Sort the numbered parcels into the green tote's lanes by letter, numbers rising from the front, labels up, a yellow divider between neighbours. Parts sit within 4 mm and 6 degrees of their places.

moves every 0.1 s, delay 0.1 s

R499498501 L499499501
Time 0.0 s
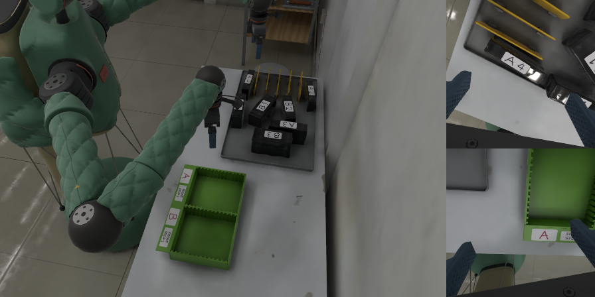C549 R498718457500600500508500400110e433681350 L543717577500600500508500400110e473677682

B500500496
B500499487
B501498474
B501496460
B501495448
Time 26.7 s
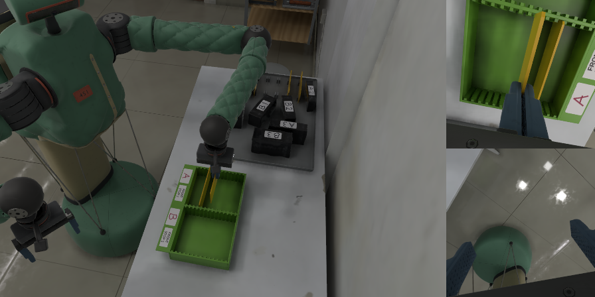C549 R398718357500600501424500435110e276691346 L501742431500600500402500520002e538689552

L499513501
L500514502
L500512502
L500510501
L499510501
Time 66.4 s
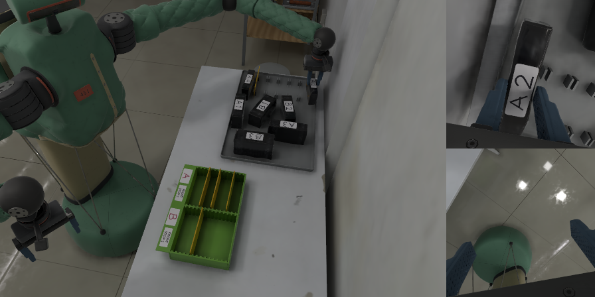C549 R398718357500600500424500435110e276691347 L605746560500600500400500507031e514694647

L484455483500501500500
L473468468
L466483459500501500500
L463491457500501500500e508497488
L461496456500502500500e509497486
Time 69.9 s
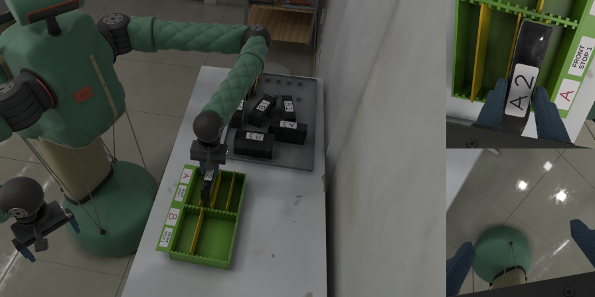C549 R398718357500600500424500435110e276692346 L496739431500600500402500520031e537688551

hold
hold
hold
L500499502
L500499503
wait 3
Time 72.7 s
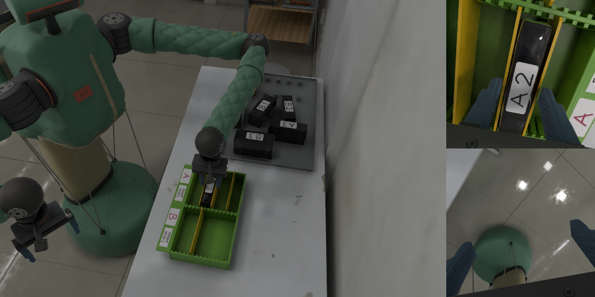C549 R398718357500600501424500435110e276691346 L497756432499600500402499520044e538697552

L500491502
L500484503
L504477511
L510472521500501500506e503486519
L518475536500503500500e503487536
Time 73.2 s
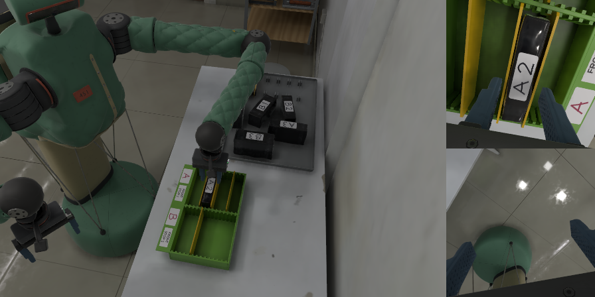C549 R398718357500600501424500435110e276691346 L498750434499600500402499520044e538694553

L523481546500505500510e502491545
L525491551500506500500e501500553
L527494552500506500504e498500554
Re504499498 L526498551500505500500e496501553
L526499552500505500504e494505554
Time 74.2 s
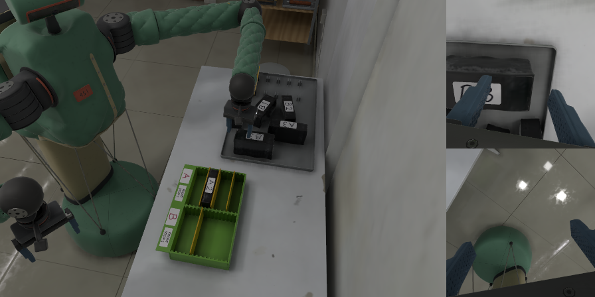C549 R398718357500600501424500435110e276691347 L524743484499600500407499537070e533691607

L526501552500505500505e481503547
L526498551500505499500e480500545
L526500553501506499504
L526499552501506500500
L526501552500506500505
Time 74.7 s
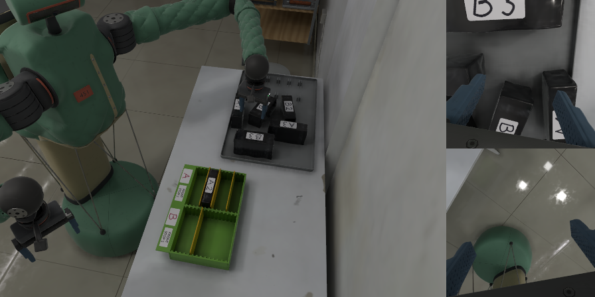C549 R398718357500600500424500435110e276692347 L538743510500600500411500546079e523691634

L526504550500506500500
L524508547500505500500e480502530
L518512536500503500500e485501521
L513513526
L506512514
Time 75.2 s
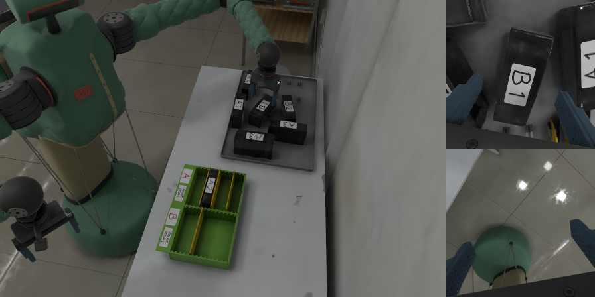C549 R398718357500600500424500435110e276691347 L550748533499600500415500553084e511692652

L502508505
hold
hold
hold
hold
hold
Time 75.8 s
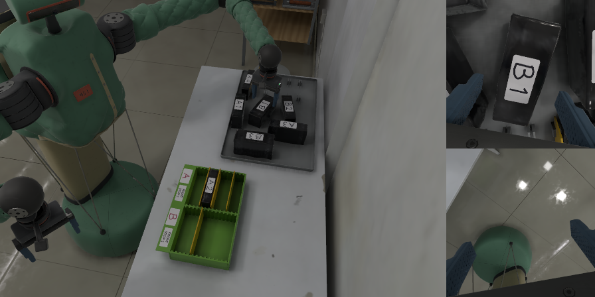C549 R398718357500600500424500435110e276691346 L551751535499600500415500553084e509693654

L499499500
L499499499
hold
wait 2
L499506501
L499513502
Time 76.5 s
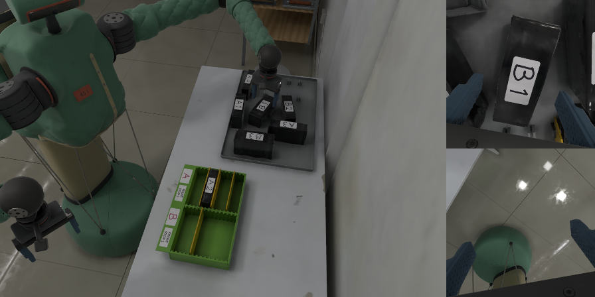C549 R398718357500600500424500435110e276691347 L551751534499600500415500553084e509693654

L499516502
L499514501
L499508501
hold
hold
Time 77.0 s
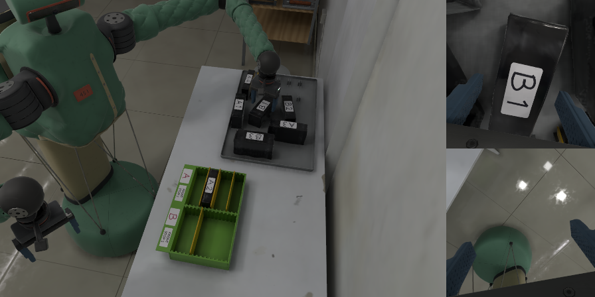C549 R398718357500600500424500435110e276691347 L551758535499600500415500553084e509695654

L499499500500500499462
hold
hold
L500498501
hold
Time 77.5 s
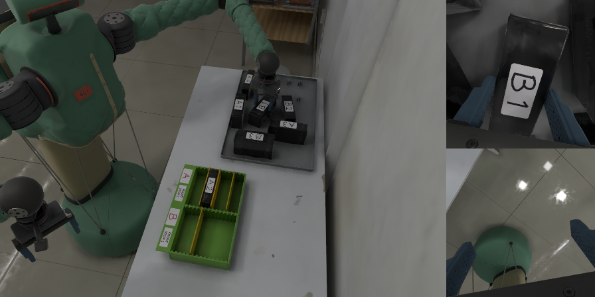C549 R398718357500600500424500435110e276691347 L550758535500600500415500553057e509695654

hold
L499497501500500500490
L499492501
L499484500
L500472500
L500461501
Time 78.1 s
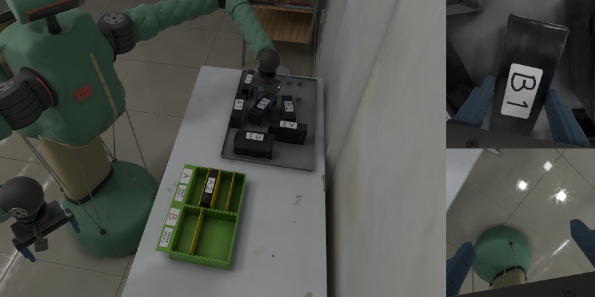C549 R398718357500600500424500435110e276691347 L550754535500600500415500553057e509695654

Re505499498 L500450501e503486496
L498447498e505486494
L492452486e512486483
L485461472
L479475459500498500500
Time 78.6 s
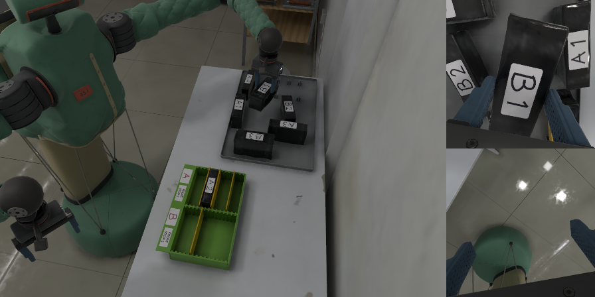C549 R398718357500600500424500435110e276691347 L549731531500600500415500553057e510688652

L476485452500496500500
L474495451500495501500
L474497451500496500500e525494457
L474498450499496500500e524493454
L474498450500496500500
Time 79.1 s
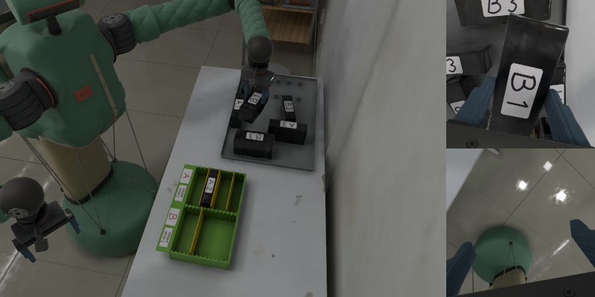C549 R398718357500600500424500435110e276692346 L536726506500600500412500547057e522685633

L474499451500496500500
L474499450500497500500
L475498452499497500500e517495448
L475498452499496500500
L475498452499496500500
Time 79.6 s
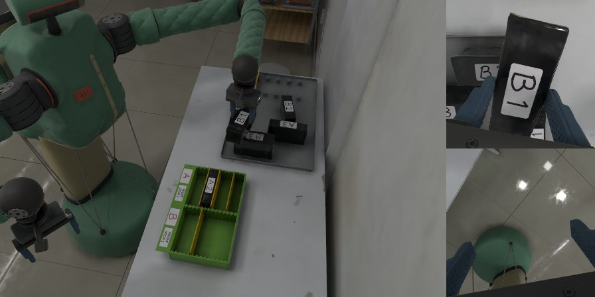C549 R398718357500600501424500435110e276692346 L523726480500600500409500541057e533682608

L474499450500497500500
L474498451500497500500e509496441
L474498450499496500500e506494440
L474498451499496500500
L474498451499496500500
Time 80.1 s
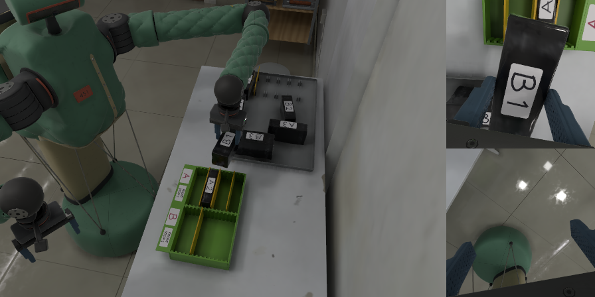C549 R398718357500600501424500435110e276691346 L510726454500600500406500535057e538679579

L475498452499497500500
L475498451499497500500e496498440
L475498451500496500500e494497442
L473498450500496500500e491496440
L474499451499496500500
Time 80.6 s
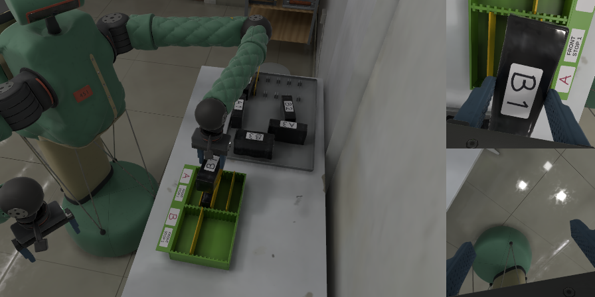C549 R398718357500600500424500435110e276691346 L497726428500600501404499529057e537678550

L475499452499496500500
L475501452499496500500
L475504453499496500500e482504444
L476511454500496500500e481506447
L480517461500497499500e482510454
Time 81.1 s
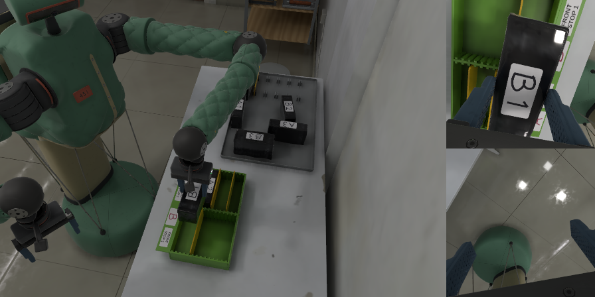C549 R398718357500600500424500435110e276691346 L484728402499600500402499522057e530678523

L486522474e487513468
L492522486
L497516495
L499509500
hold
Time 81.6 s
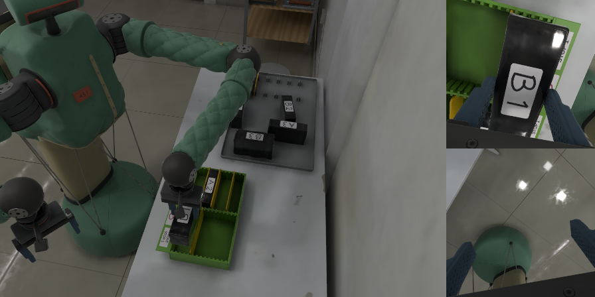C549 R398718357500600500424500435110e276691346 L479738391500600500402500520057e524682509

hold
hold
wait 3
L500498502
L500498503
hold
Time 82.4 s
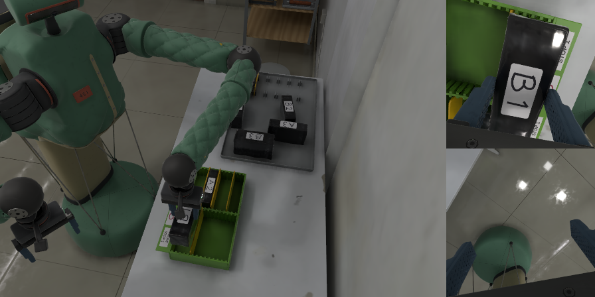C549 R398718357500600501424500435110e276691346 L479739392500600500402500520057e525683510

hold
hold
L499503501
L499507501499500500500
L499509501
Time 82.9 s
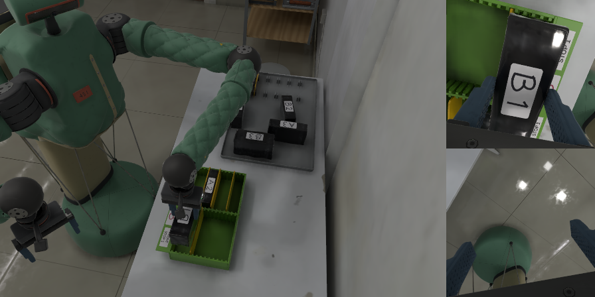C549 R398718357500600501424500435110e276691346 L478740392500600500402500520057e525683510

L500509501
L500512502
L500516502
L500521501
L499525501e497514493
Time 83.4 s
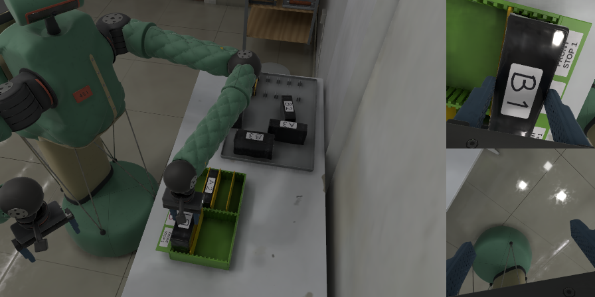C549 R398718357500600501424500435110e276691346 L479748392500600500402500520057e525687510

L499522501
L500513501
L500505501
hold
L499498502
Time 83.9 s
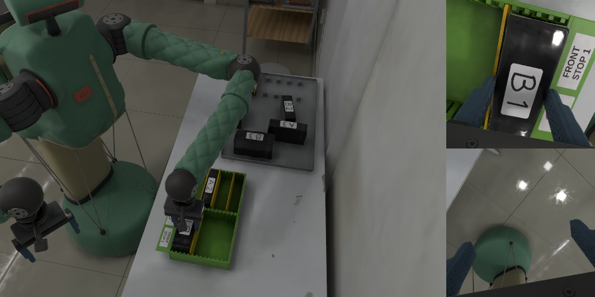C549 R398718357500600501424500435110e276691346 L479756392500600500402500520057e525692510

hold
hold
hold
L500499501500500500513
hold
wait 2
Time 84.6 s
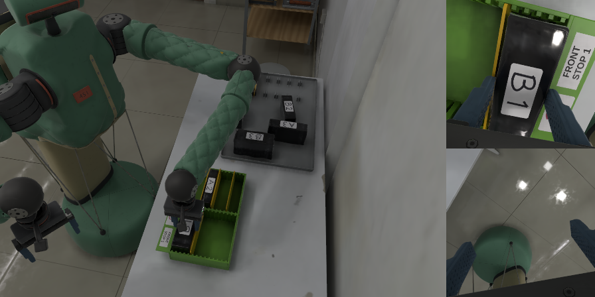C549 R398718357500600501424500435110e276691346 L479756392500600500402500520068e525692510

L500495501
L500488502
L501479507
L504471515
L508471528
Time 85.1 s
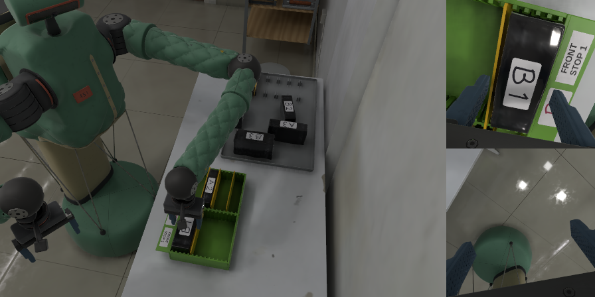C549 R398718357500600501424500435110e276691346 L479752393500600500402500520070e525690511

L512477542500499500500e514488535
L516484552
L517490555
L517496556
L517499555e512503549
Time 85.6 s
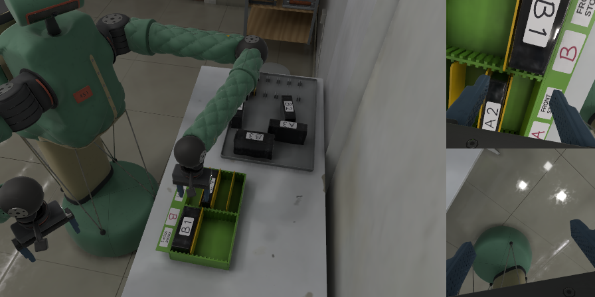C549 R398718357500600500424500435110e276692346 L485742413500600499402500519070e533685531

L518499556501499500500e510500551
L517498556e508501552
L518499557e506503555
L517499556500499501500e503504554
L517499555e501504556
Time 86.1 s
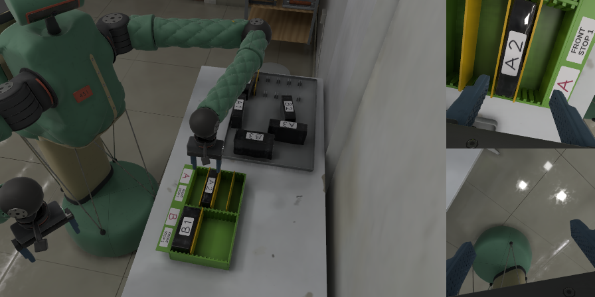C549 R398718357500600501424500435110e276691346 L495742441500600499402500518070e538685560

L517498555e498502555
L517499555
L517499555
L517499556501499500500
L517499556e487501556
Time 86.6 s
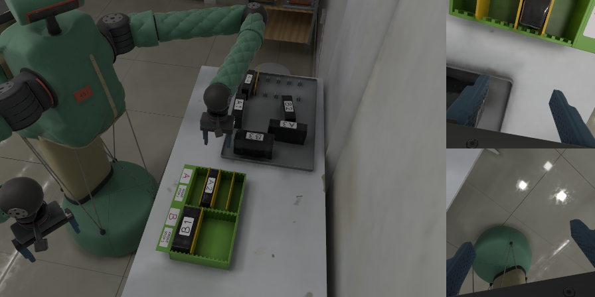C549 R398718357500600501424500435110e276691346 L504742469500600499402500518070e537686592

Re504498498 L517499556
L517499555
L517498555500499500500
L518500557
L517499556
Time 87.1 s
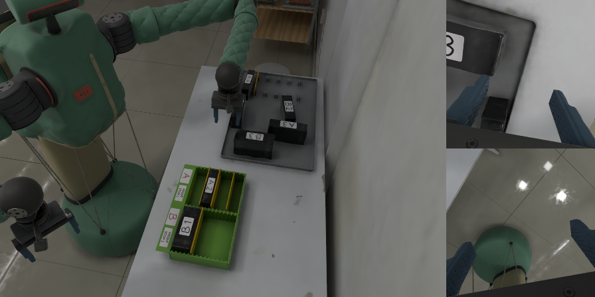C549 R398718357500600501424500435110e276691347 L513742497500600500401500516070e528687623

L517501555
L517503554
L516505552500499500500
L513508544e473503534
L510512535e478502527
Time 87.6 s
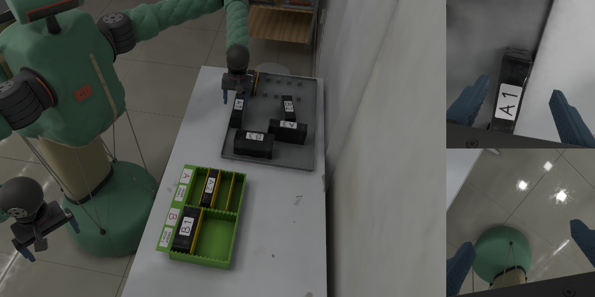C549 R398718357500600501424500435110e276691347 L522744525500600499401500516070e512690651

L506512520
L503510510
L501505503
hold
hold
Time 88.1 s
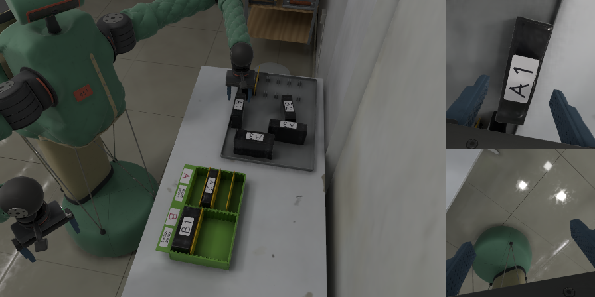C549 R398718357500600500424500435110e276691346 L525749535499600499401499515070e505691659

hold
hold
hold
L500500499
hold
L499499500
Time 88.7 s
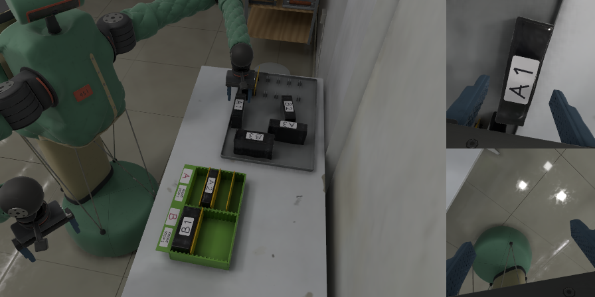C549 R398718357500600500424500435110e276691346 L525750534499600500401500515070e505691659

hold
hold
L500503501
L500507501
L499512501
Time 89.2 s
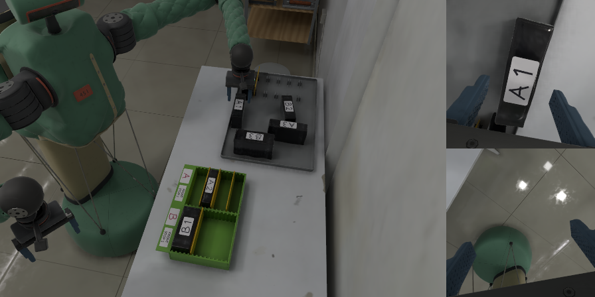C549 R398718357500600500424500435110e276691346 L525750534499600500401500515070e505691659

L499514501
L499512501
L499508501
L500504501
L500501501
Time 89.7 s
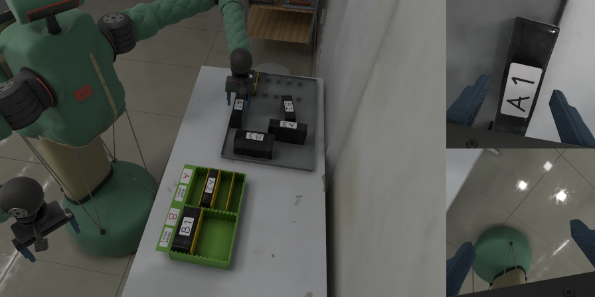C549 R398718357500600500424500435110e276691346 L525756534499600500401499515070e505693659

hold
L499499501500500499463
hold
L499499501500500500500
hold
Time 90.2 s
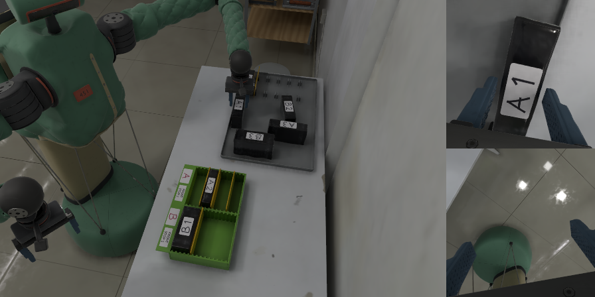C549 R398718357500600500424500435110e276691346 L525757535500600500401500515045e505693659

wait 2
L500498500500500500490
L500492500
L500483501
L499470501
L499459501
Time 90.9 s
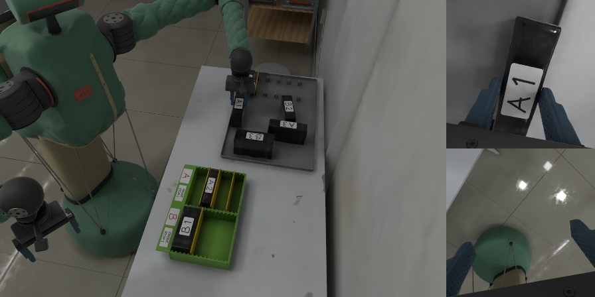C549 R398718357500600500424500435110e276691346 L525754534500600500401500515044e505693659

L499448500e503486496
L498444497e506485493
L493452483e516484481
L486466466
L482478453
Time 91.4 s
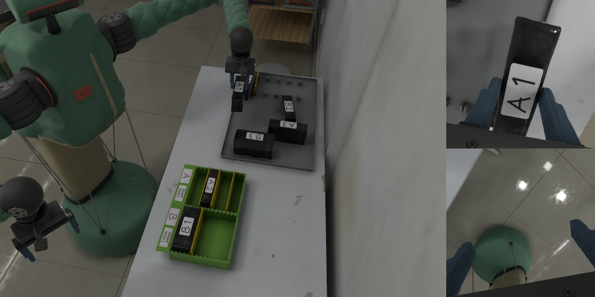C549 R398718357500600500424500435110e276691346 L524730532500600499401500515044e507686656

L479489448500501500500
L478495446e534490444
L477497446e532490441
L478498447500501500500e529491440
L478499447e527494438
